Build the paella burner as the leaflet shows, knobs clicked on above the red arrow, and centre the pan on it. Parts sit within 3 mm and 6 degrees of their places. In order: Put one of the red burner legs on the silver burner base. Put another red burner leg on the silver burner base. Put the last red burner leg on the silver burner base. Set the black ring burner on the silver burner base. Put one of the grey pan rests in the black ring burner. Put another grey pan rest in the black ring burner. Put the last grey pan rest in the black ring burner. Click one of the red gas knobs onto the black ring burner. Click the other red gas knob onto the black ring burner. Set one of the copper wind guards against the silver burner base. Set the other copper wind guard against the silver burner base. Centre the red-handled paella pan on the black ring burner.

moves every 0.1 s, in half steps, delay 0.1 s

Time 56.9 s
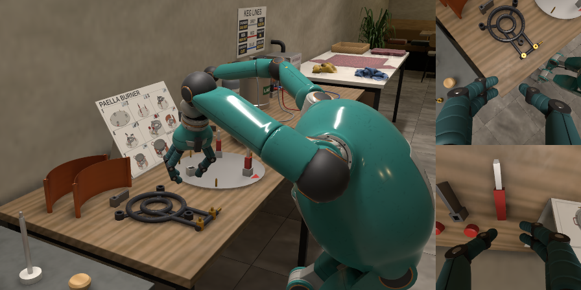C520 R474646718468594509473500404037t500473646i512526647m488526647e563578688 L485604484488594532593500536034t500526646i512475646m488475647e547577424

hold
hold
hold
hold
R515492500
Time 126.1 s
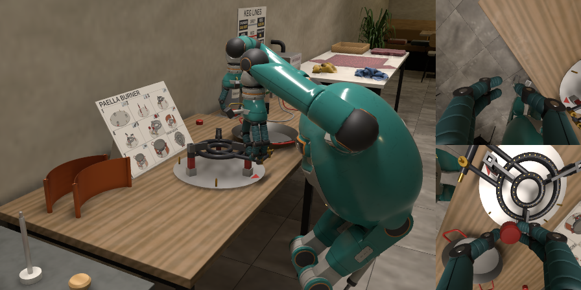C520 R517610641499600501401499487025t500480644i512522646m488523646e534561713 L525604518502600495460505592020t500519646i512482647m488481646e577573477

R546500404498506499500e472468415
R544502404498506499500e475472408
R544508404500508500500
R544518404500508500500
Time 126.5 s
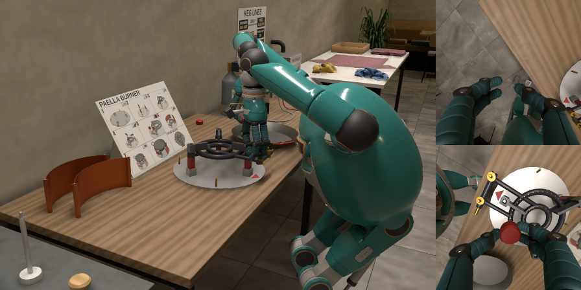C520 R528610620500600500400500491025t500480645i512522646m488523646e528553695 L525603518502600495460505592020t500519646i512482647m488481646e577573477

R541526411498506499500
R535538426498504499500
R527550444497504501500e494502437
R515552469497504501500
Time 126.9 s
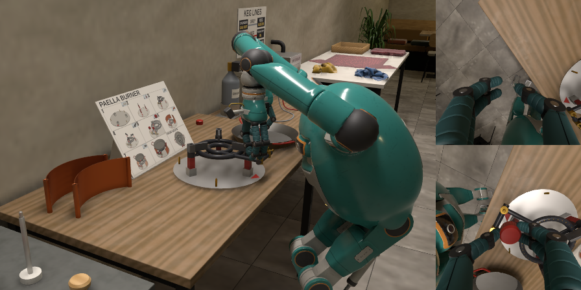C520 R537616600500600501400500496025t500480645i512522646m488523646e524551673 L525603518502600495460505592020t500519646i512482647m488481646e577573477

R505544489
R501528498
R500510500500500500500
hold
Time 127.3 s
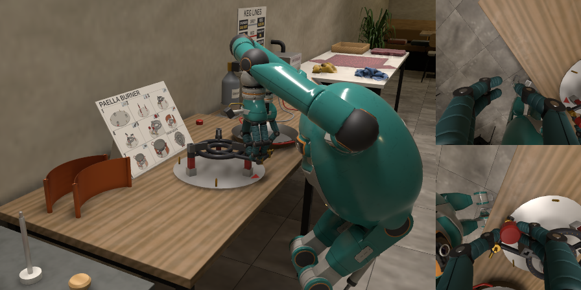C520 R539626596500600500400500498025t500480645i512522646m488523646e522553668 L525604518502600495460505592020t500519646i512482647m488481646e577573477

hold
hold
hold
R502504501
R502508501501500503500
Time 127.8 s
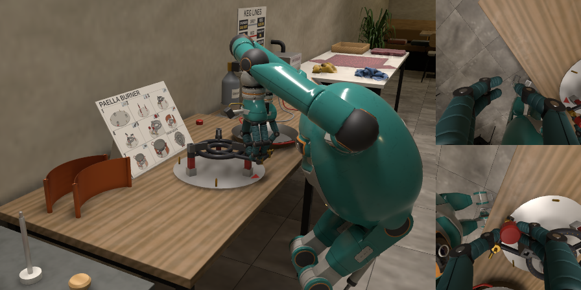C520 R539626596500600500400500498025t500480645i512522646m488523646e522553668 L525603518502600495460505592020t500519646i512482647m488481646e577573477

R502508501502500505500
R504508502502500505500
R504510502
R500510500
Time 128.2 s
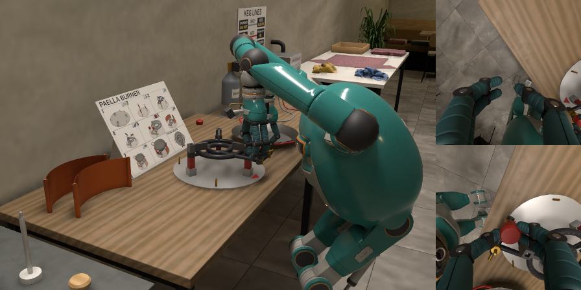C520 R540628596497600501400497498025t500480645i512522646m488523646e523553666 L525603518502600495460505592020t500519646i512482647m488481646e577573477

R500510500
R500510500
R500512500
R500512500
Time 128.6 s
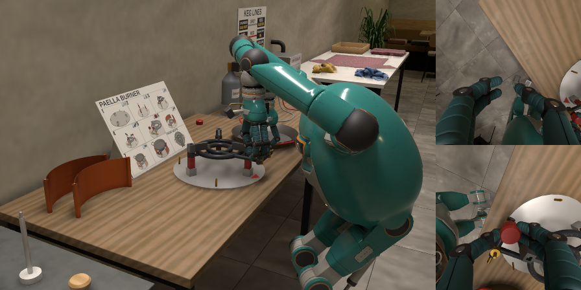C520 R539630596497600501400497498025t500480645i512522646m488523646e522554666 L525603518502600495460505592020t500519646i512482647m488481646e577573477

R500512500t500528487
R500510500
R500506500
hold
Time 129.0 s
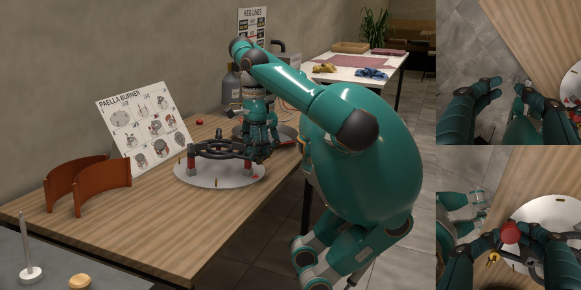C520 R540632596497600501400497498025t500480645i512521646m488523646e522555665 L525603518502600495460505592020t500519646i512482647m488481646e577573477

hold
R500506500
R500508500
R500512500
R499514502
R499514502
R499514502
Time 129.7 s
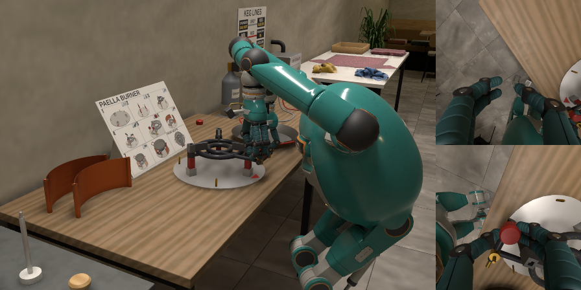C520 R539632596496600501400496498025t500480645i512521645m488522646e521555665 L525603518502600495460505592020t500519646i512482647m488481646e577573477

hold
hold
R501508503
R501502503
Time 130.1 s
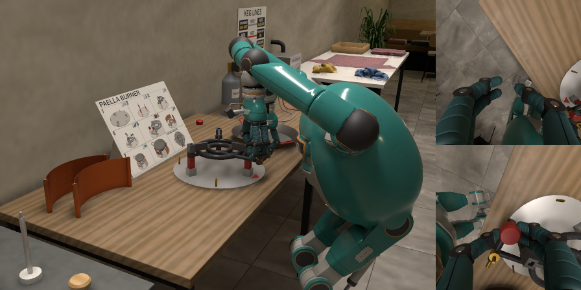C520 R539632596496600501400496498025t500480645i512521645m488522646e521555665 L525603518502600495460505592020t500519646i512482647m488481646e577573477

R499500502
R500498500
R500498500
R500498500
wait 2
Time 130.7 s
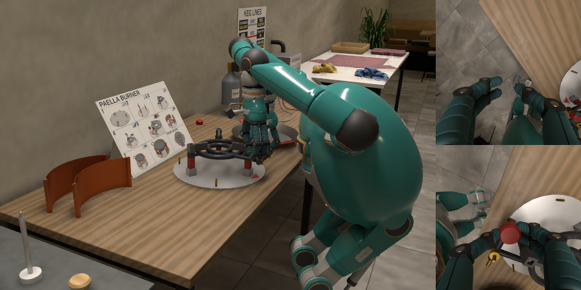C520 R539632596497600501400497498025t500479645i512521645m488522646e521555665 L525603518502600495460505592020t500519646i512482647m488481646e577573477

R500504500
R500510500
R502516501
R501520503
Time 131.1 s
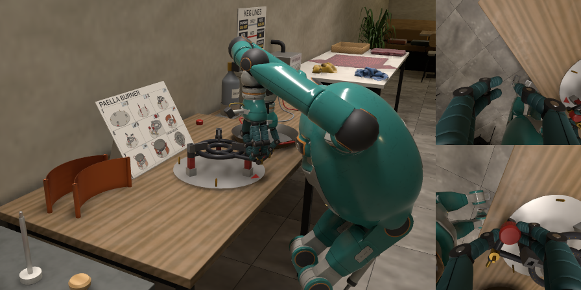C520 R539632596496600501400497498025t500480645i512521645m488522646e521555665 L525603518502600495460505592020t500519646i512482647m488481646e577573477

R499520502e500502494
R499518502t500530485i500478492m500475491
hold
hold
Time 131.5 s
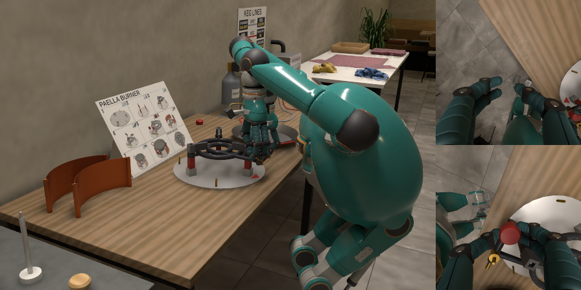C520 R540633596496600501400496498025t500480645i512521645m488522646e522555665 L525603518502600495460505592020t500519646i512482647m488481646e577573477

R498506504
R500498504
R499496502
R500496500
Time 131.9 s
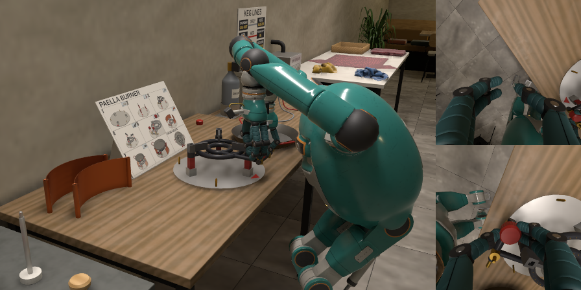C520 R540632596497600501400497498025t500480645i512521646m488523646e522555665 L525604518502600495460505592020t500519646i512482647m488481646e577573477

R500496500
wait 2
Rt500516494i500488496m500486496
Rt500501500i500499500m500499500
Rt500499500i500501500m500501500
Rt500498500i500503500m500503500
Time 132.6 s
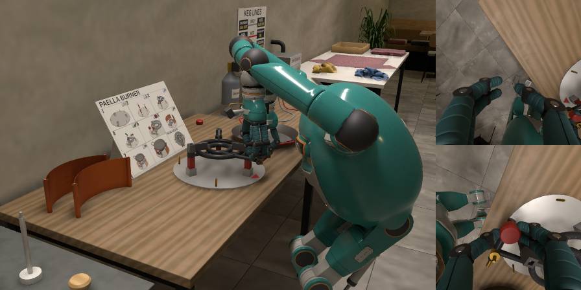C520 R540632596497600501400497498028t500478645i512523646m488524647e522554665 L525603518502600495460505592020t500519646i512482647m488481646e577573477

Rt500497500i500503500m500503500
R499496502t500491500i500508500m500508500
R498474504t500489500i500510500m500508500
R497448507500502500500t500492500i500507500m500505500
R493430521500504500500i500503500
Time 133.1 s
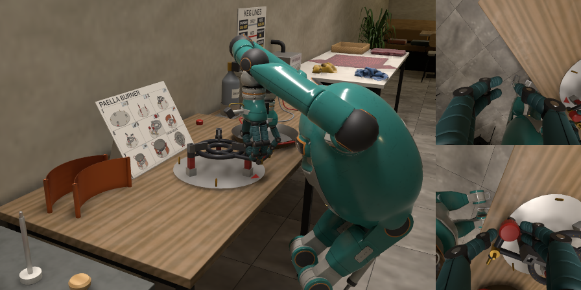C520 R539629596497600501400497498043t500470645i512530647m488531647e522554666 L525604518502600495460505592020t500519646i512482647m488481646e577573477

R488422538501506498500e511486552
R479430561501508498500e505502571
R472446577501510498500
R469462591501510498500
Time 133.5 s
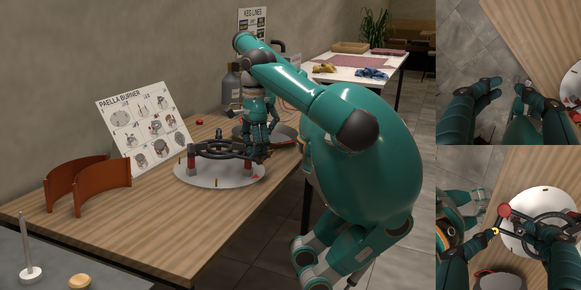C520 R536614605497600501400497502049t500467645i512533646m488532647e525551678 L525604518502600495460505592020t500519646i512482647m488481646e577573477

R467476597501510498500
R466486598500510500500
R464492598500508500500
R463496599503508499500e539524590
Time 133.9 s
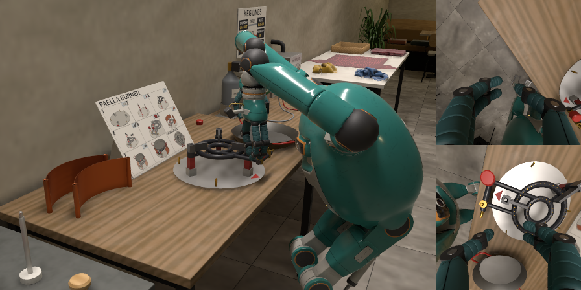C520 R529607626498600501401497510049t500467645i512533646m488532647e530554700 L525603518502600495460505592020t500519646i512482647m488481646e577573477

R465498600503510499500e545524584
R465500600500510500500e549530581
R463500599500510500500e553526572
R462500601500510500500e556524564
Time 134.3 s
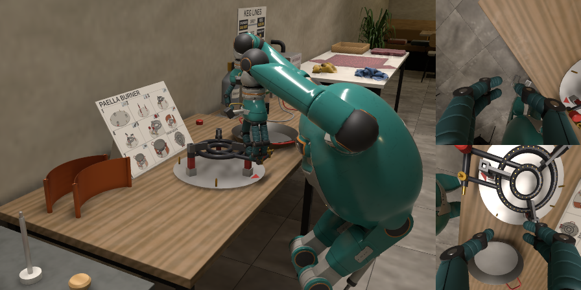C520 R521607648498600501401498517049t500467645i512533646m488532647e540561720 L525603518502600495460505592020t500519646i512482647m488481646e577574477

R463500599500508500500e551528556
R463500599502508501500e547528548
R466500592502508501500e541522536
R481500557502506501500
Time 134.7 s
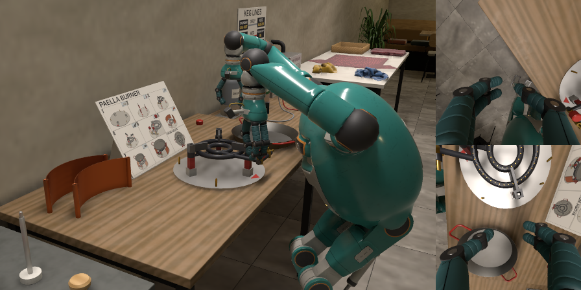C520 R513607671498600501403498524049t500467645i512533646m488532647e552567732 L525603518502600495460505592020t500519646i512482647m488481646e577573477

R494500519
hold
hold
hold
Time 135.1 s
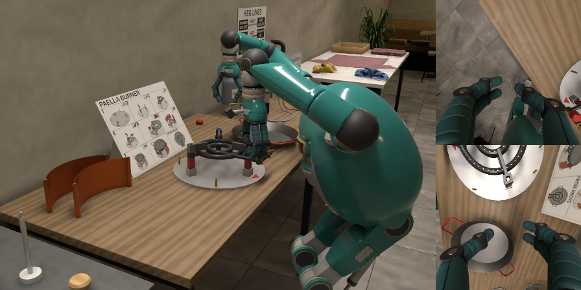C520 R511607678498600501404498527049t500467645i512533646m488532647e555568735 L525604518502600495460505592020t500519646i512482647m488481646e577573477

hold
R499500497
hold
hold
hold
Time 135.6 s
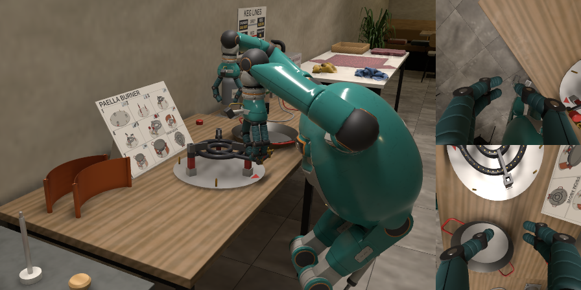C520 R511607678498600501404498526049t500467645i512533646m488532647e555568735 L525604518502600495460505592020t500519646i512482647m488481646e577573477

R484500543498504499500
R469500587498508499500
R464502604500510500500
R464502604501510498500
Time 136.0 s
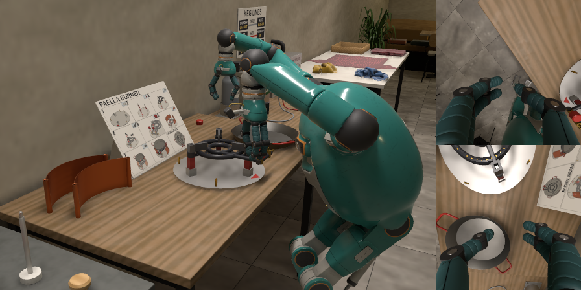C520 R506607690499600500405499530049t500467645i512533646m488532647e558570738 L525603518502600495460505592020t500519646i512482647m488481646e577573477

R465500600500510500500
R464500602502510501500
R464500602502510501500
R463500599502508501500
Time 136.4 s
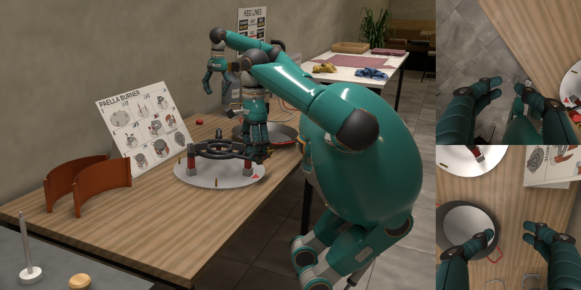C520 R498607712500600500407499538049t500467645i512533646m488532647e563573741 L525603518502600495460505592020t500519646i512482647m488481646e577573477

R463500599502508501500
R465502600502510501500
R464506602502510501500e482496491
R463512599502510501500
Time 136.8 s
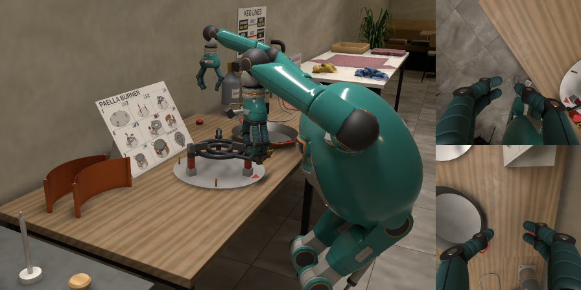C520 R491607735500600500410500544049t500467645i512533646m488532647e562575740 L525604518502600495460505592020t500519646i512482647m488481646e577573477

R463522595502510501500
R467540590502508501500
R469558580504508502500
R475574565504510502500
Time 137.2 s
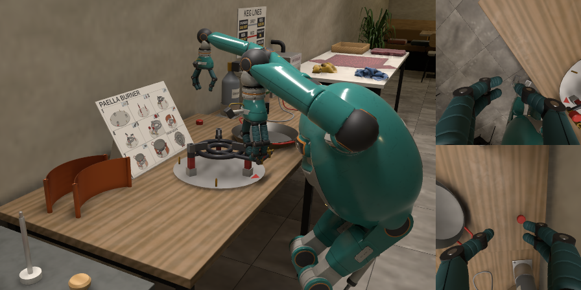C520 R484614755500600499414501550049t500467645i512533646m488532647e554575737 L525603518502600495460505592020t500519646i512482647m488481646e577573477

R480588548502510501500
R484594533502510501500
R490592520502508501500
R496580509501506503500e503518508
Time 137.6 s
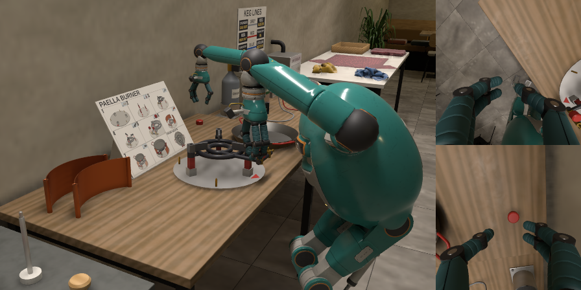C520 R480634765501600500418501557049t500467645i512533646m488532647e548581736 L525603518502600495460505592020t500519646i512482647m488481646e577573477

R498566504499504502500e504512506 Le502498501
R500550500500504500500
R500526500500502500500
hold
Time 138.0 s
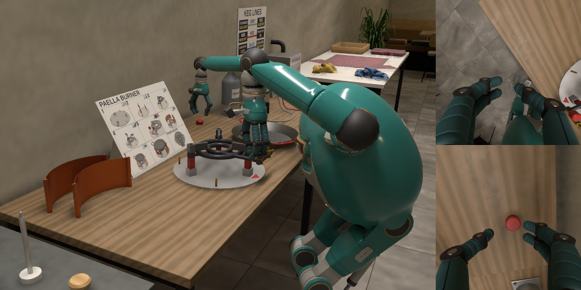C520 R480647766501600500420501559049t500467645i512533646m488532647e548585737 L525603518502600495460505592020t500519646i512482647m488481646e577573477

hold
hold
R500500500
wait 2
R495520507
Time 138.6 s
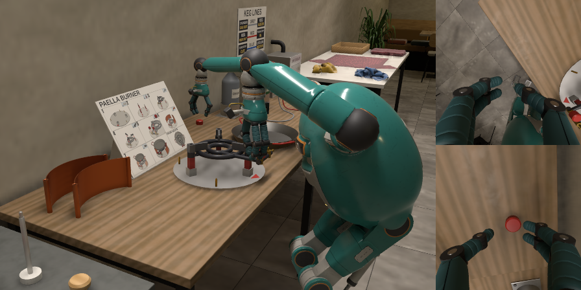C520 R480647766500600500419500559049t500467645i512533646m488532647e549585737 L525603518502600495460505592020t500519646i512482647m488481646e577573477

R491538511
R492540510502500501500
R496534505
R497528501
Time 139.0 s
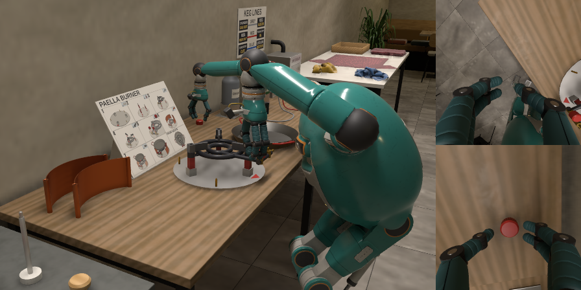C520 R478654768500600500420500559049t500467645i512533646m488532647e546588736 L525604518502600495460505592020t500519646i512482647m488481646e577573477

R498522499
R500512500
hold
hold
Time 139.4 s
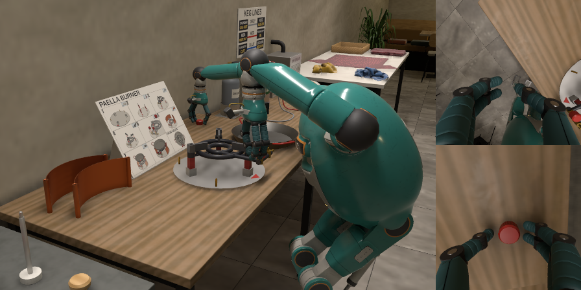C520 R478659767500600500419500559049t500467645i512533646m488532647e546590736 L525604518502600495460505592020t500519646i512482647m488481646e577573477

hold
Rt500505500i500495500m500494500
hold
Rt500505500i500495500
Rt500505500i500495500m500494500
